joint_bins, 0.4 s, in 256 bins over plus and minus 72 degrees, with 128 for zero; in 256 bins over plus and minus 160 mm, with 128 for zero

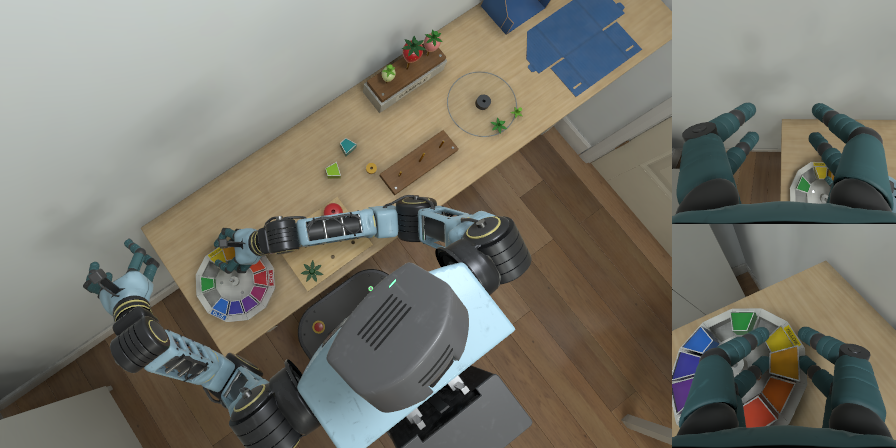R joints 27 3 -63 93 21 -56 96, 424 182 75, 36 62 -70, 87 -50 0, 29, tips 19 -23 131, 19 22 131, -19 23 131, -19 -23 131. L joints 13 12 21 143 24 -104 87, 470 329 323, 82 0 -58, 0 -100 0, 58, tips 19 37 131, 19 -37 131, -19 -37 131, -19 37 131. Torso joints 742. Base. Camera 151 56 1213, 15 -12 -98, -59 -81 1

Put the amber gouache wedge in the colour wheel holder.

126 127 127 123 127 133 127 67 128 128 128 128 128 128 128 126 127 128 128 128 128 128 128 128 128 128 128 133 128 128 128 128 128 128 128 128 128 128 128 128 128 128 128 128
